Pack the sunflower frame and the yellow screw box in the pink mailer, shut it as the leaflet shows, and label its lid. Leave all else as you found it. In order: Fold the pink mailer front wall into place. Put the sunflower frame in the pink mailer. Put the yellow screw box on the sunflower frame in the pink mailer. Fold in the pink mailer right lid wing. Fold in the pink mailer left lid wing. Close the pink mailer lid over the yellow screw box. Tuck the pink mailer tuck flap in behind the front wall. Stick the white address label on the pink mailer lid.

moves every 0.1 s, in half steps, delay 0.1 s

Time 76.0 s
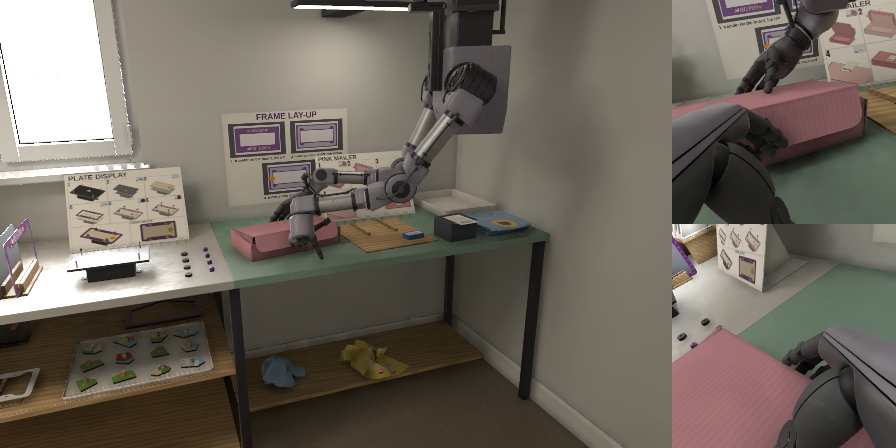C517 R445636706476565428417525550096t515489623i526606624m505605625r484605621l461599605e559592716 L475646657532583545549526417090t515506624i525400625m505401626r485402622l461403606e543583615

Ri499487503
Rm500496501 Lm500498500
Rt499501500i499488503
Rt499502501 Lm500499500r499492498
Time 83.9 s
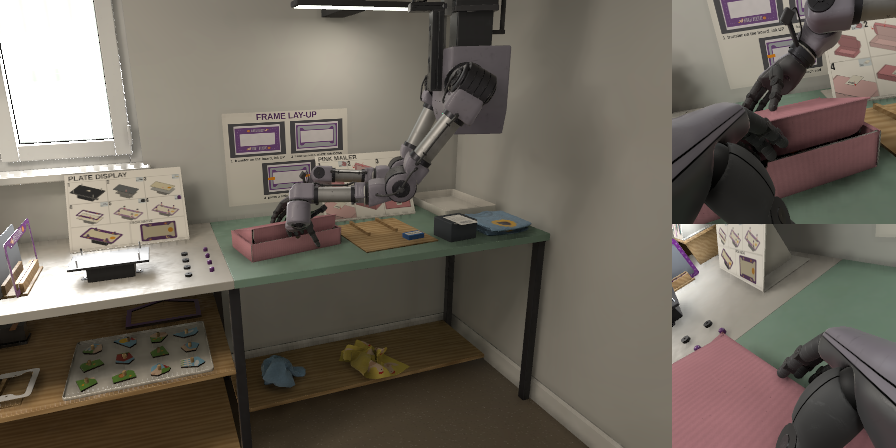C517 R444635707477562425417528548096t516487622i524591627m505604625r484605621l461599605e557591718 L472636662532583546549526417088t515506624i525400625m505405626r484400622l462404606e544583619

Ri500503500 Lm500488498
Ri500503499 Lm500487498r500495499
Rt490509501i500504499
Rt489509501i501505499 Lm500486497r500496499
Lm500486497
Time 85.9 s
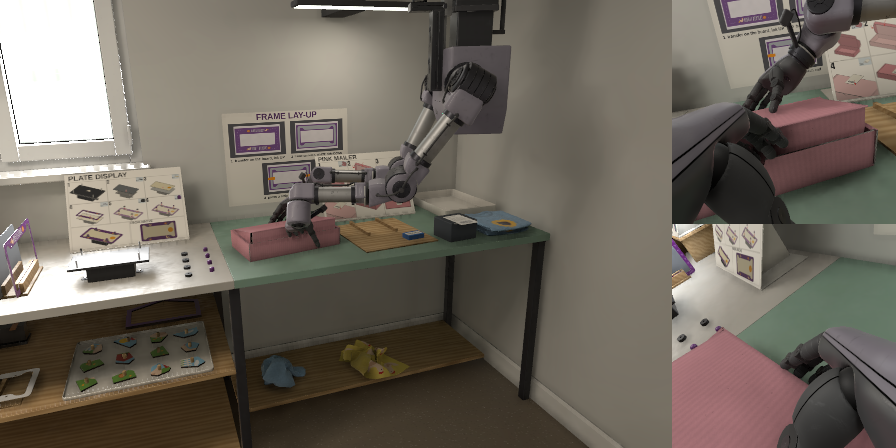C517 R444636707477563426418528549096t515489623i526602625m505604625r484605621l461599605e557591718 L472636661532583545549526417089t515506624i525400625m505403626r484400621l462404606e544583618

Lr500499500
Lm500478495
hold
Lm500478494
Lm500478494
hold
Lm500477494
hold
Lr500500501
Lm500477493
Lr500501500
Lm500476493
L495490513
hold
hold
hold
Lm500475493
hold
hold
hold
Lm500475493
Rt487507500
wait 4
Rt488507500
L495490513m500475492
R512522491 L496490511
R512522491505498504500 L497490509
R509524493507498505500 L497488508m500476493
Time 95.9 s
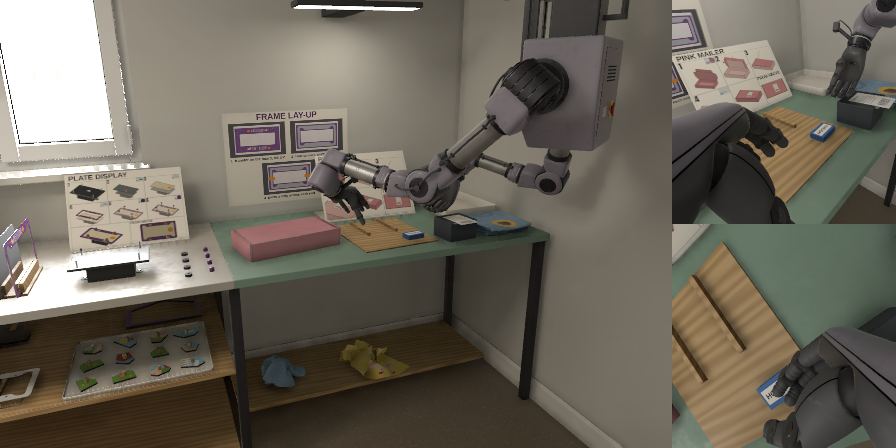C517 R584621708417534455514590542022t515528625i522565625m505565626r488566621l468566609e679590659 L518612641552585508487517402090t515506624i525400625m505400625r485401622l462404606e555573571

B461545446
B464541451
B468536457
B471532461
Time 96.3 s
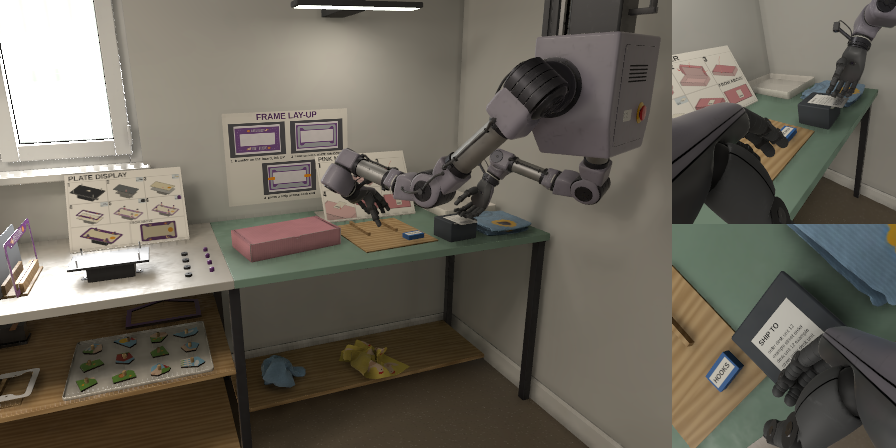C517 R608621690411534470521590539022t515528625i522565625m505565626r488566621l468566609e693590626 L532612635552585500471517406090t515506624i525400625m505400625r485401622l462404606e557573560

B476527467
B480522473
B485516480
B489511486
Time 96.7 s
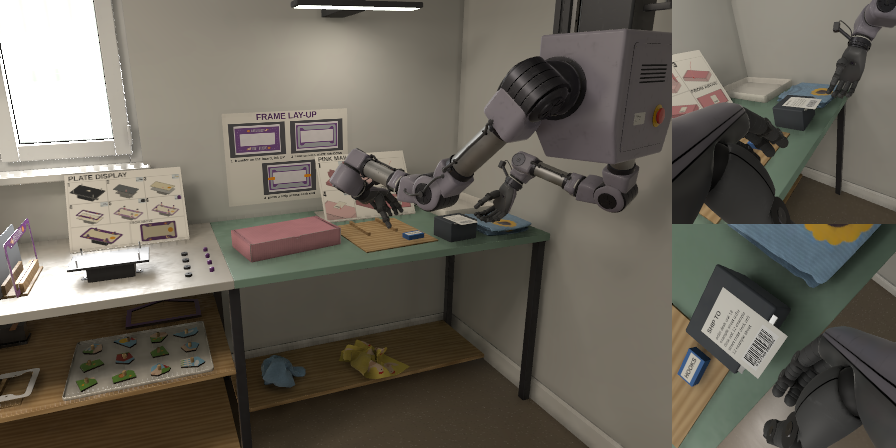C517 R622621676408534479525590537022t515528625i522565625m505565626r488566621l468566609e700590604 L540612630552585494462517409090t515506624i525400625m505400625r485401622l462404606e557573552

B494506493
hold
hold
hold
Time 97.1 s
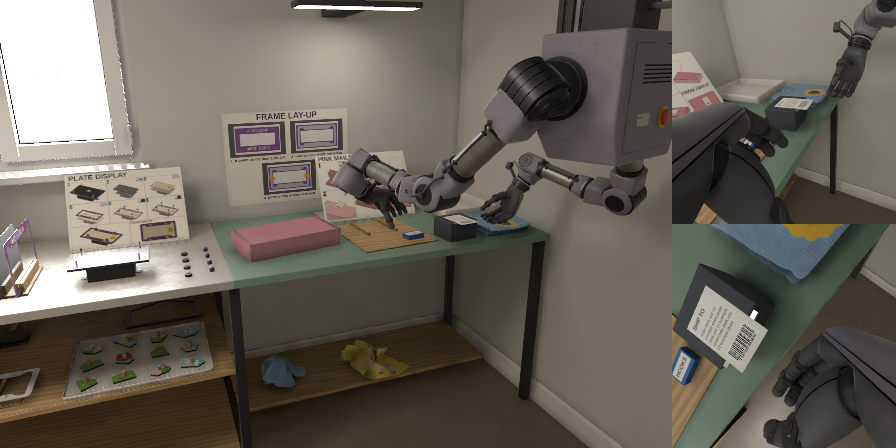C517 R625621673408534481526590536022t515528625i522565625m505565626r488566621l468566609e701590598 L542612628552585493459517410090t515506624i525400625m505400625r485401622l462404606e557573550

L501500498
hold
hold
hold
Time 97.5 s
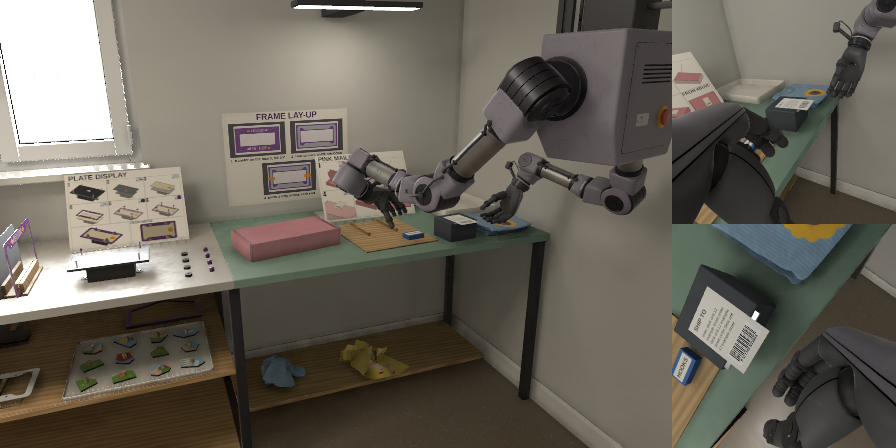C517 R625621673408534481526590536022t515528625i522565625m505565626r488566621l468566609e701590598 L542612628552585493459518410090t515506624i525400625m505400625r485401622l462404606e557574550

R506502502496504501500
R512504507489508502500
R521508512480512503500
R529512515475516504500
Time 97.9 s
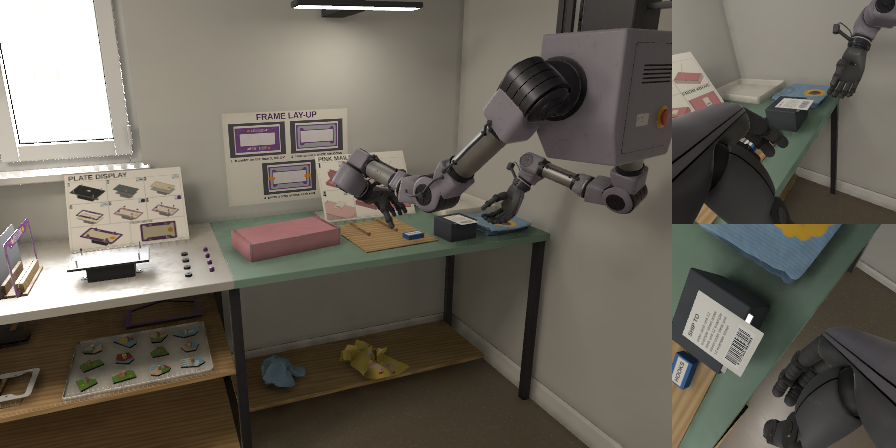C517 R626621674407532483526592530022t515528625i522565625m505565626r488566621l468566609e702589599 L542612628552585493459517410090t515506624i525400625m505400625r485401622l462404606e557573550

R532512516473518505500
R532512516473518505500
R525510513480514503500
R516506508487508502500
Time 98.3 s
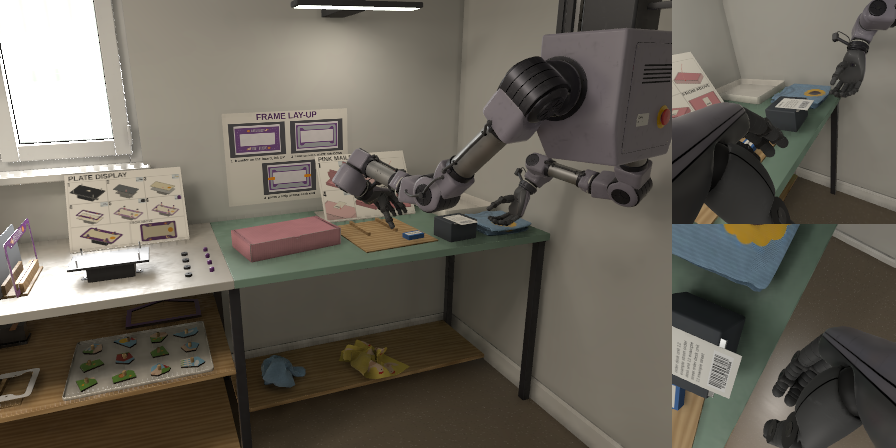C517 R633624678404525490525597507022t515528625i522565625m505565626r488566621l468566609e708586604 L542612628552585493459518410090t515506624i525400625m505400625r485401622l462404606e557574550

R509502503493504502500
hold
hold
hold
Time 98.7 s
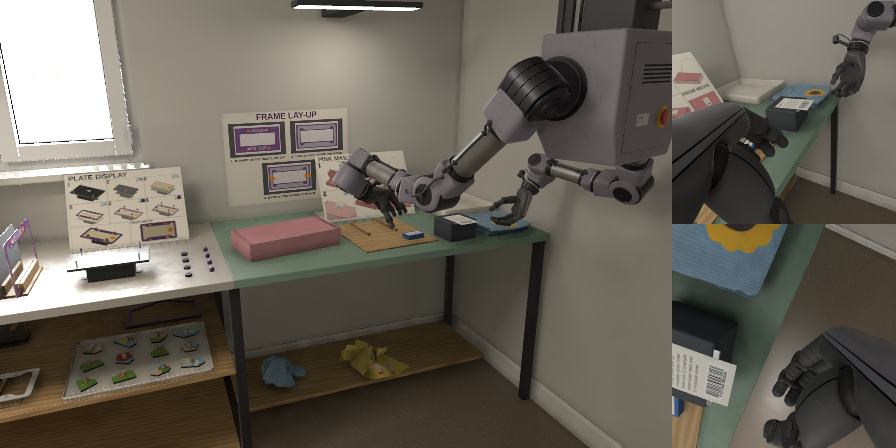C517 R635624678403524492524597502022t515528625i522565625m505565626r488566621l468566609e710584605 L542612628552585493459518410090t515506624i525400625m505400625r485401622l462404606e557573550

R491510507
R484522515
R475532527
R468538535
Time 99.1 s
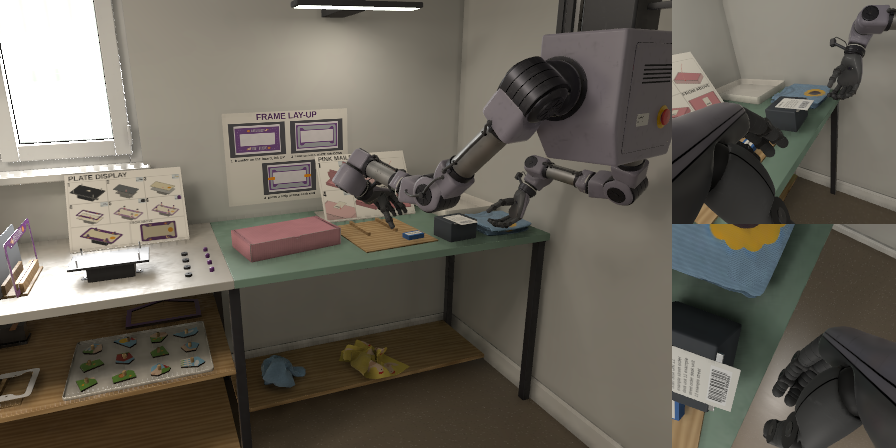C517 R633628681403524491524597502022t515528625i522565625m505565626r488566621l468566609e706585606 L542612628552585493459517410090t515506624i525400625m505400625r485401622l462404606e557574550

R462536540
R460530539
R465520532501500498500
R474510525
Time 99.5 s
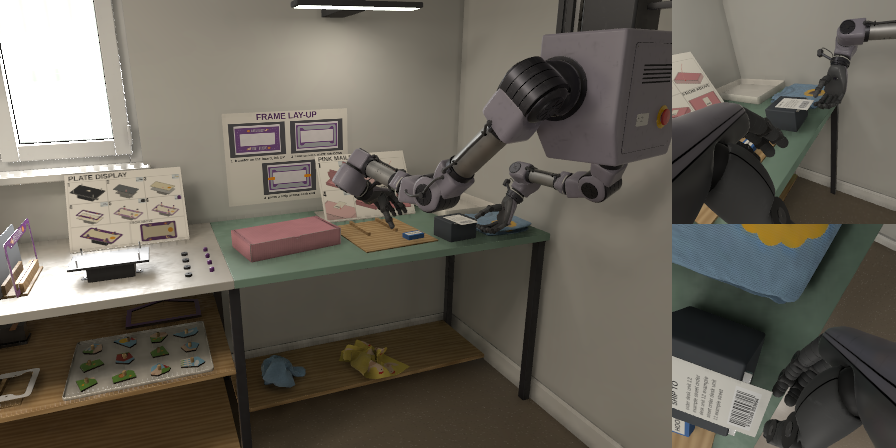C517 R625635689403523491523597502022t515528625i522565625m505565626r488566621l468566609e691584613 L542612628552585493459517410090t515506624i525400625m505400625r485401622l462404606e557574550

R483504517
R488502510
R494502504
hold
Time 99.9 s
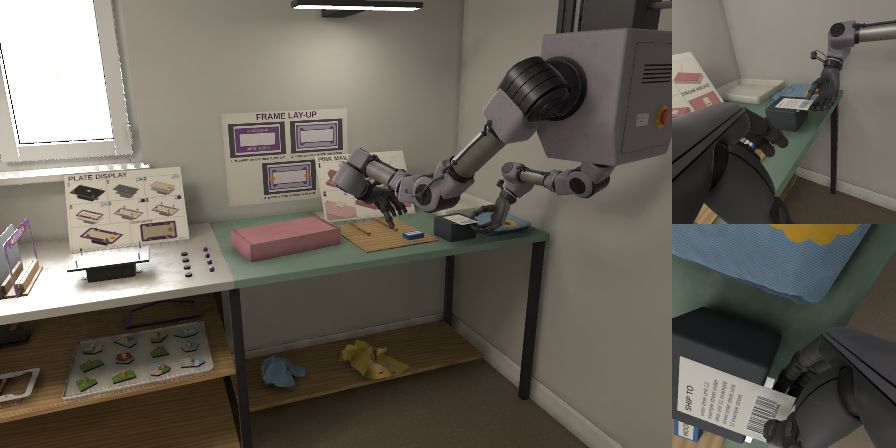C517 R621636692403524491524597503022t515528625i522565625m505565626r488566621l468566609e684582617 L542612628552585493459517410090t515506624i525400625m505400625r485401622l462404606e557574550

hold
Rt500502500m500497500r500499500l500498500
Rt500506500i500497501m500494500r500496500l501495500
Rr500496500
Rt500505500i500496500m500494500r500495500l501495500
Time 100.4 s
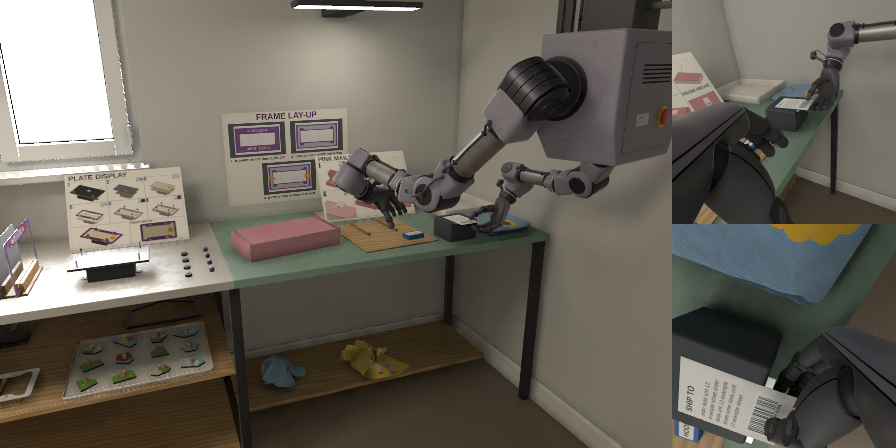C517 R621636692403524491524597503016t515532625i522564626m505562626r488563621l469563609e683582617 L542612628552585493459518410090t515506624i525400625m505400625r485401622l462404606e557573550

Rt500505500i499494500m500494500r500495500l501495500
Rt500505500i499493500m500494500r500495500l501495500
Rt500505500m500494500r500495500l501495500
Rt500505500i499493500m500495500r500495500l501495500
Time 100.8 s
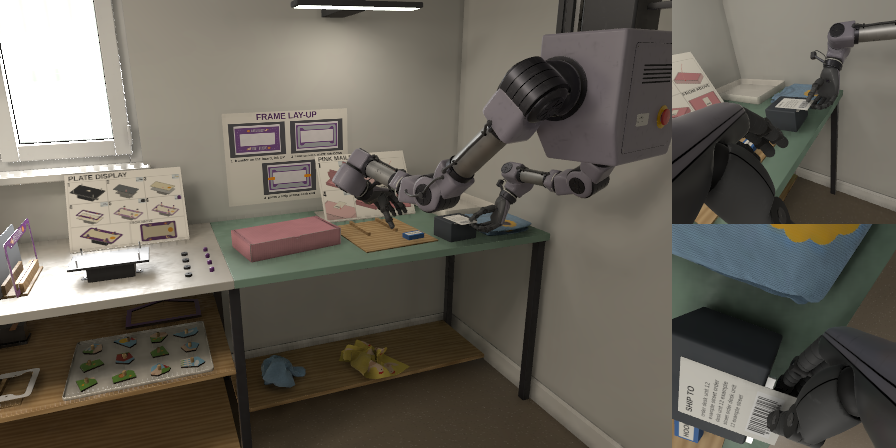C517 R621636692403524491524597503004t515537625i521558626m505555626r488558621l470557609e683582617 L542612628552585493459518410090t515506624i525400625m505400625r485401622l462404606e557573550

Rt500505499i499494499m500497499r500495500l501495500
R501496498t502517493i499490496m500495497r501493500l501494500
R502492494t505532483i499484491m500491494r501494500
R507486486t507542473i498478487m500487492
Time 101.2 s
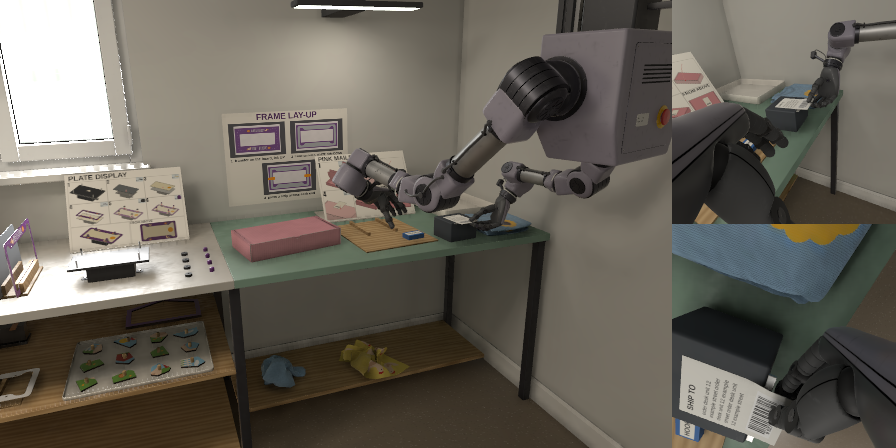C517 R621635692403524491524597503000t515541624i521553626m505552626r489551622l471551610e684582616 L542612628552585493459518410090t515506624i525400625m505400625r485401622l462404606e557573550

R512478479t507539474i498477487m500486492
R514462473t507538475i498476487m500485491r500499500l500499500
R513446469t507537476m500484491
R516444468t507536477
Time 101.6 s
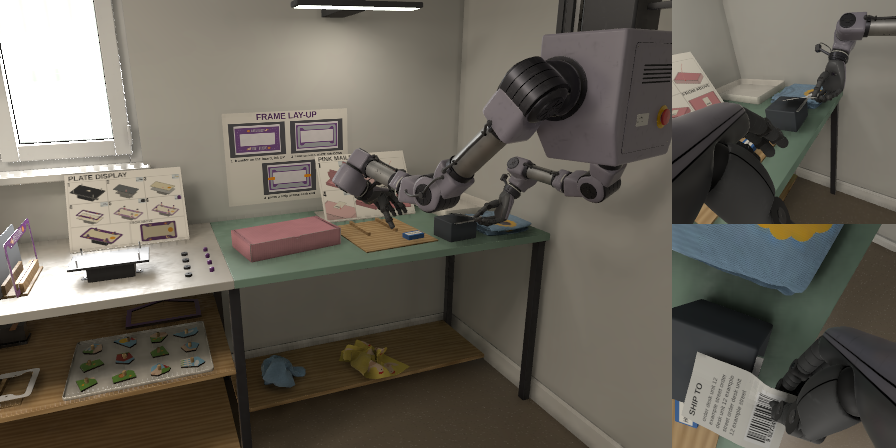C517 R623628687403525492525597503000t514545623i521553625m505553626r489548622l471549610e690584612 L542612628552585493459518410090t515506624i525400625m505400625r485401622l462404606e557573550

R515446469
R512458479
R507472488
R502486494
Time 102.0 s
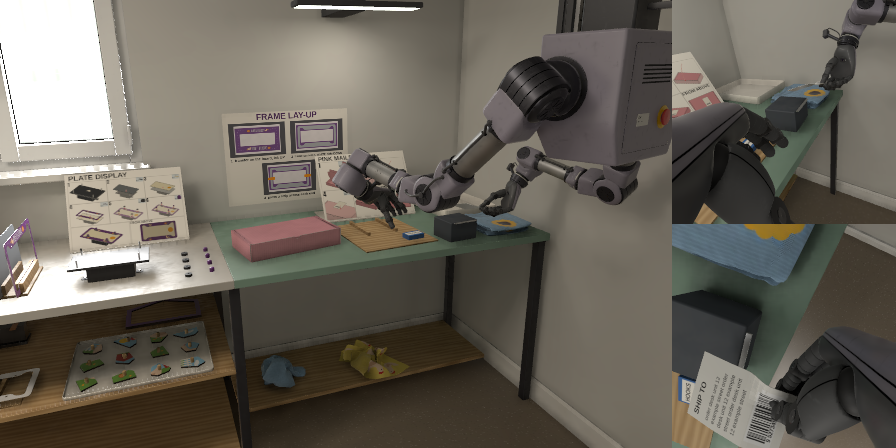C517 R626618682403525492525597503000t514545623i521553625m505553626r489548622l472549609e700585608 L542612628552585493459518410090t515506624i525400625m505400625r485401622l462404606e557573550

R501496498
hold
R500500500
hold
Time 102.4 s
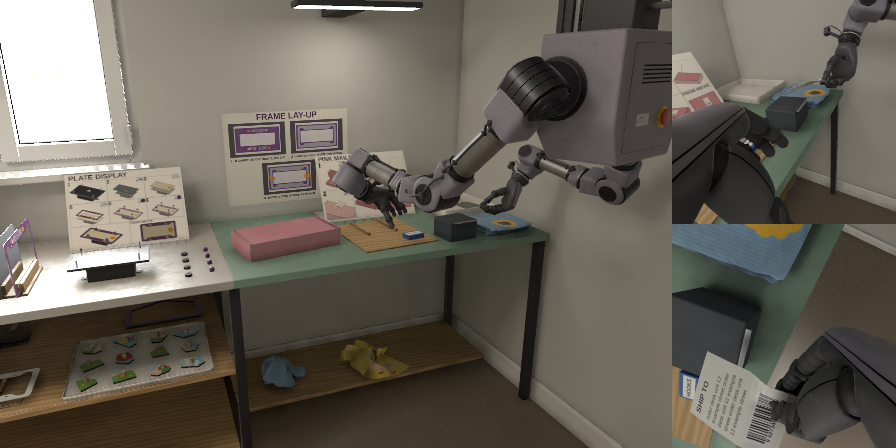C517 R626617681403524491524597503000t514545623i521553625m505553626r489548622l472549609e701585608 L542612628552585493459518410090t515506624i525400625m505400625r485401622l462404606e557573550

hold
hold
R501500503
hold
hold
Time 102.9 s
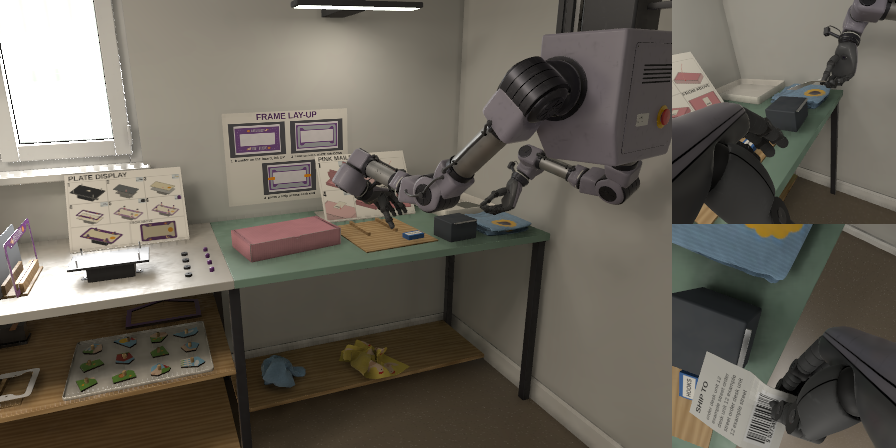C517 R627617681403524491524597503000t514545623i521553625m505553626r489548622l472549609e701585608 L542612628552585493459517410090t515506624i525400625m505400625r485401622l462404606e557573550

hold
Rm500483490 Lt505497501i500498499
Lt531480501i501488496m500492500r500497500
Lt554451489i503474488m500476496r499485497l499495498
Lt554426469i504465479m500459487r497470489l497487492
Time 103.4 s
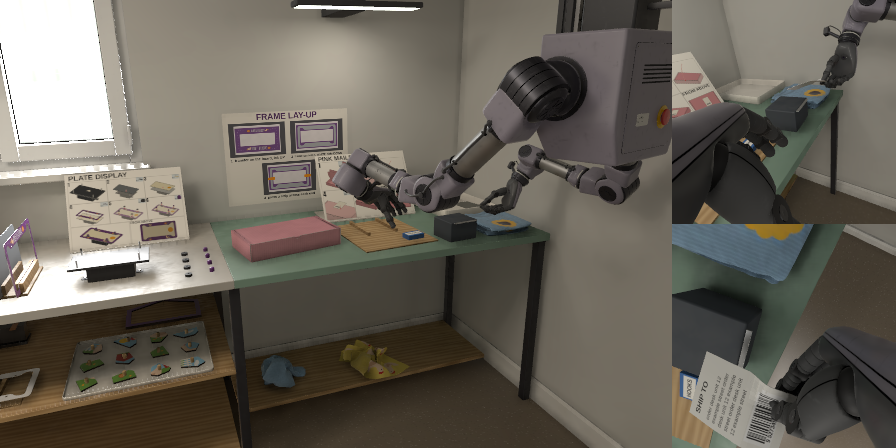C517 R627617682403524491524597503000t514545623i521553625m505553626r489548622l472549609e701585609 L542612628552585493459518410089t523502626i526397624m505399625r484400622l462404606e557573550

Lt521415454i504470477m500460482r496464481l496481486
Lt489433459i502482484m500472482r497472481l496482485
Li501492492m500486488
Li500496496m500493493r499492493
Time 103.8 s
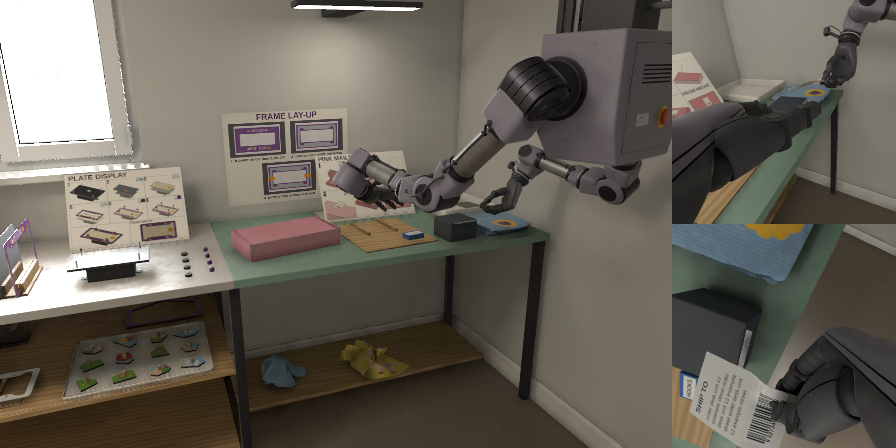C517 R627617682403524491524597503000t514545623i521553625m505553626r489548622l472549609e701585609 L542612628552585493459518410040t573412583i530361601m505353609r481363605l458386594e557573550

Lt492495498l499496495
R493500495500498500500 L498502499r500498498
R483500489500496500500 L493504495503500503500r500499499
R464502483500494500500t508535478m500482489 L486506491505500508500r500498498l500499499
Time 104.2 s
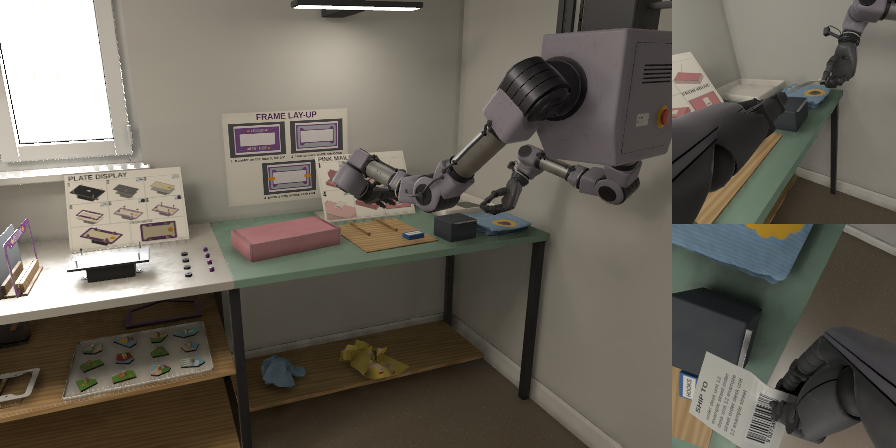C517 R626617681403524491524597503000t514545623i521553625m505553626r489548622l472549609e701585608 L542612628552585493459518410030t556397575i530357597m505347602r480355598l456379586e557573550

R443502471499490502500 L479510486508500513500r500498498
R423504461499484502500 L472514483508500518500r500498497
R408504454499482502500 L467518480511500521500
R398504448499480502500 L464520476513500522500r500500499
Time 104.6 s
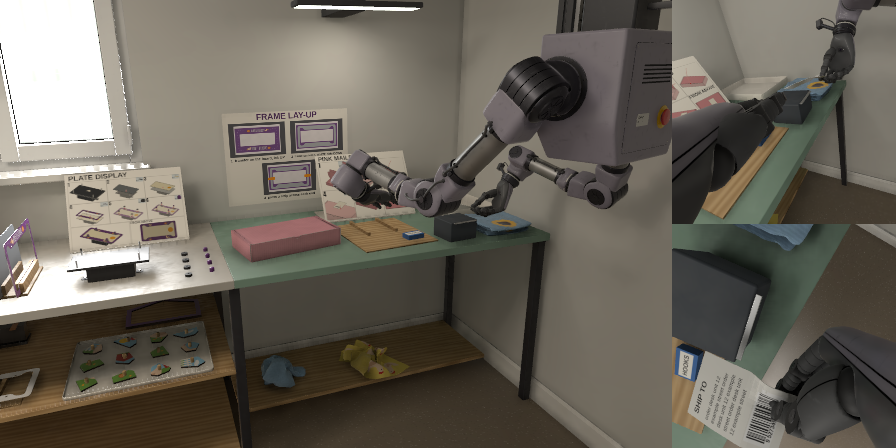C517 R614618675404523483523597504000t515544623i521553625m505553626r489548622l472549609e690588606 L538614626544590498458518411029t555396575i530357597m505347602r480355597l456378585e557576547

R396504447500480500500 L465520474513500522500r500501501
R392504446500480500500 L464520476513500524500
R392504446499480502500 L461522478513500524500
R392504446499478502500 L462522476513500524500
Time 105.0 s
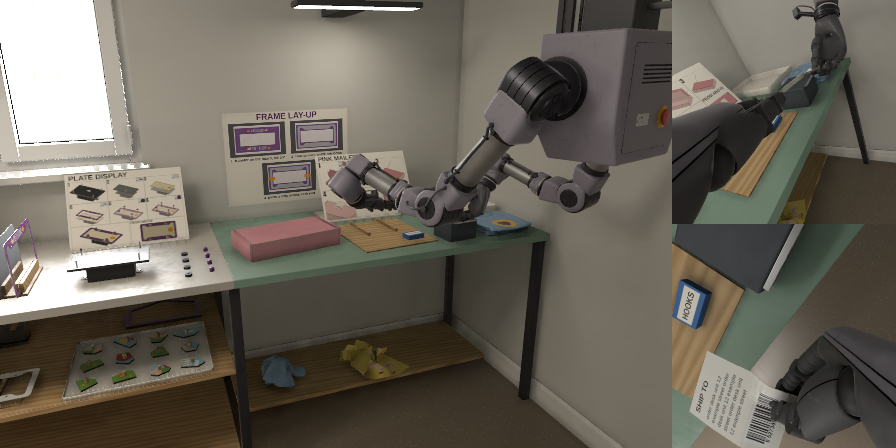C517 R592618663408522469521597507000t515544623i521553625m505553626r489548622l472549609e668589601 L529619621528596507454520413029t555396575i530357597m505347602r480355597l456378585e557581540

R394504447500478500500 L464522476515500524500
R401504449500482500500 L465522479513500522500
R418504457500486500500 L471518481511500517500
R437502469500488500500 L479512486508500513500
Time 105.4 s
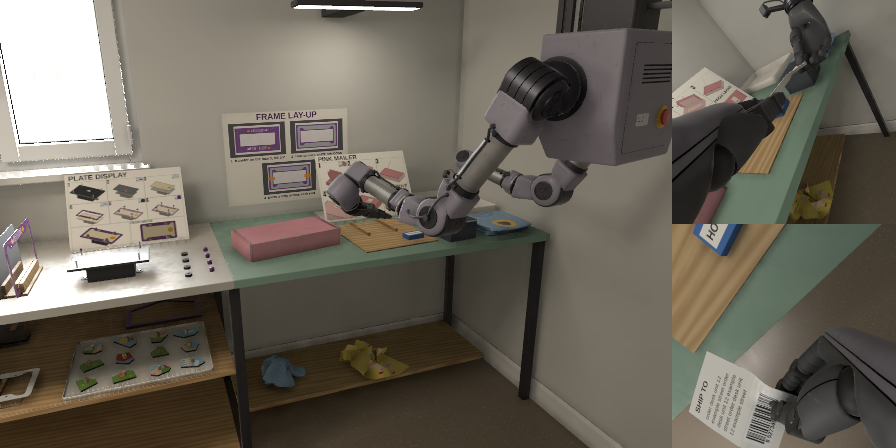C517 R569619651414521454519598510000t515544623i521553625m505553626r489548622l472549609e647584598 L520624616511598517451520415029t555396575i530357597m505347602r480355597l456378585e557584532

R457500478500492500500 L486510491507500511500
R478500490500496500500 L493506495
R492500497 L499504497
R498500499
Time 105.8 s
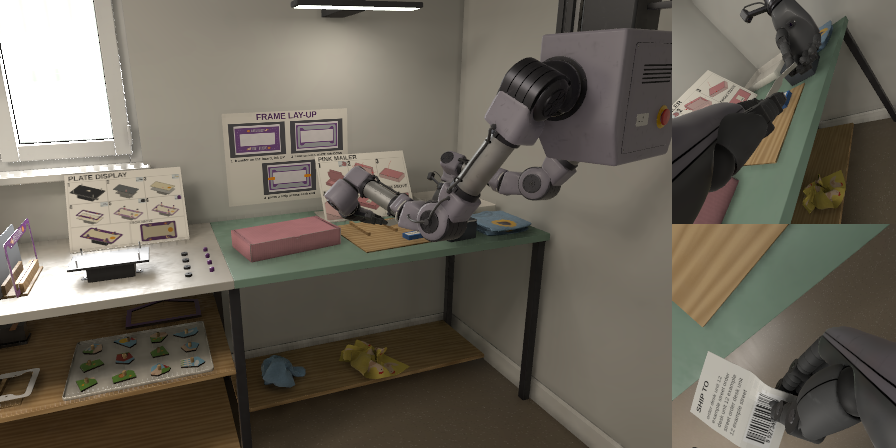C517 R559620646417521449518598511000t515544623i521553625m505553626r489548622l472549609e640580597 L517626614503598522449521416029t555396575i530357597m505347602r480355597l456378585e557586528

hold
hold
B501501500
B503505498
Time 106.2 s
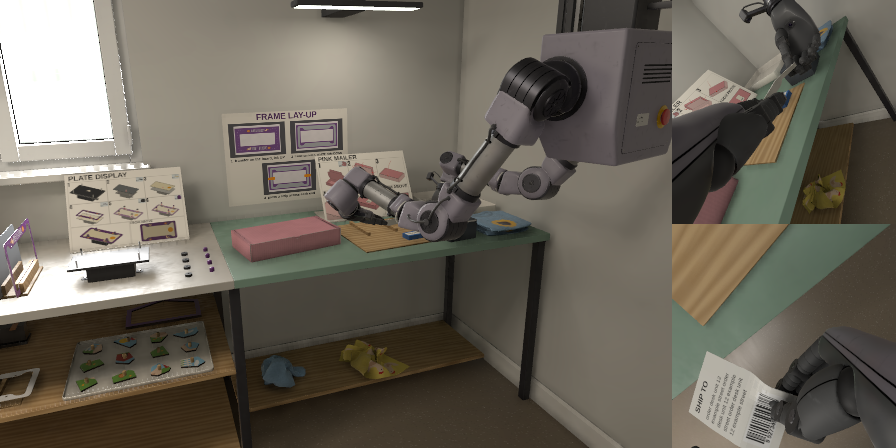C517 R559620646417521449518598511000t515544623i521553625m505553626r489548622l472549609e639580597 L516626614503598522449521416029t555396575i530357597m505347602r480355597l456378585e557586528

B507512495
B511518492
B514524490
Rt507534479m500481488 B517530488
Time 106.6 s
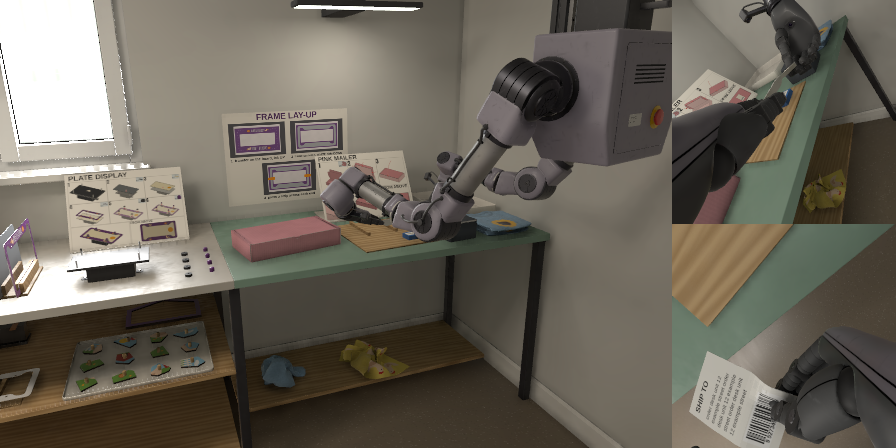C517 R555620646416521450518598511000t515544623i521553625m505553626r489548622l472549609e635580597 L513626616504598522448521417029t555396575i530357597m505347602r480355597l456378585e551586529

B520535485
B524540483
B526544481
B529549479
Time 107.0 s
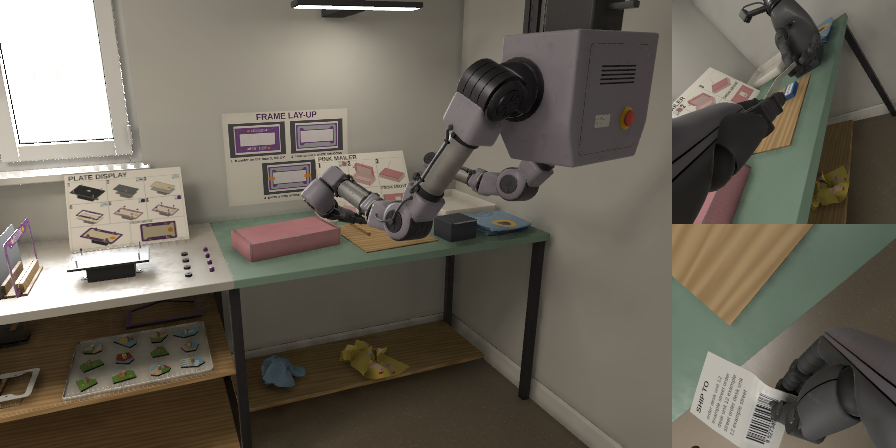C517 R544620649414521453518598510000t515544623i521553625m505552625r489548622l472549609e621580596 L499626620505598522445520419029t555396575i530357597m505347602r480355597l456378585e534586532

L496498499 B531552478
B533555477
B535558475
B536560475
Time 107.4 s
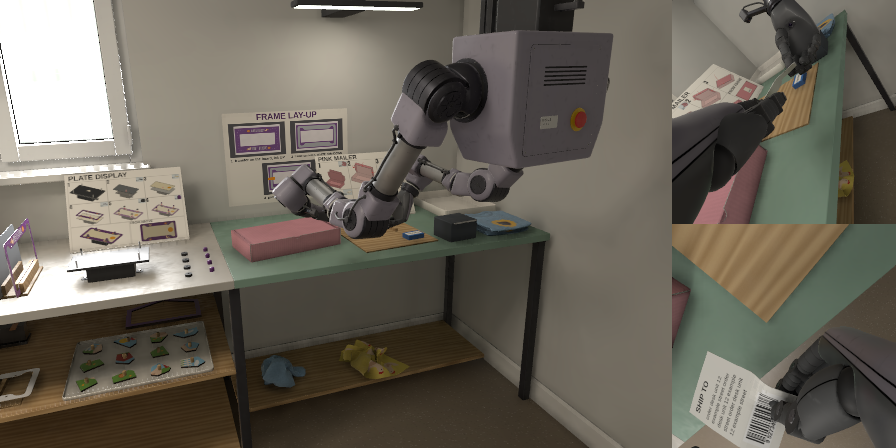C517 R526620653411521459519598509000t515544623i521553625m505552625r489548622l472549609e600580595 L480626627506598521439521423029t555396575i530357597m505347602r480355597l456378585e509586537

B537562474
B537562474
B536561474
B537561474
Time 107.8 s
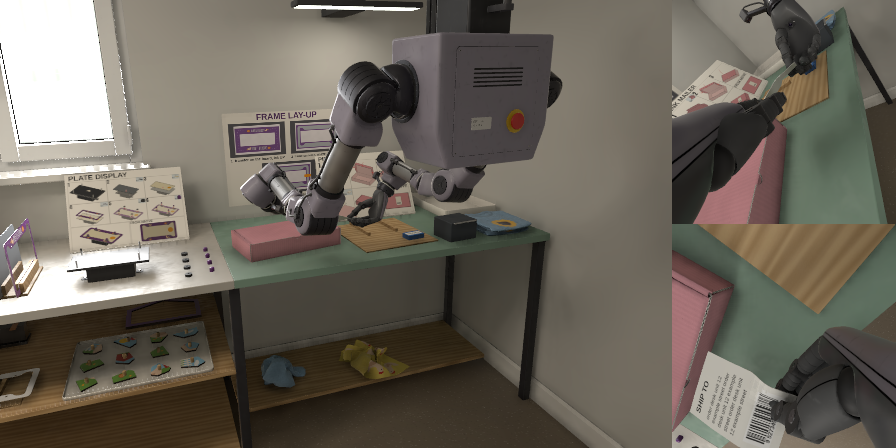C517 R505620660408521466519598507000t515544623i521553625m505552625r489548622l472549609e574580596 L457626637507598521434520428029t555396575i530357597m505347602r480355597l456378585e479586545

B536559475
B534557476
B533556476
B531552478
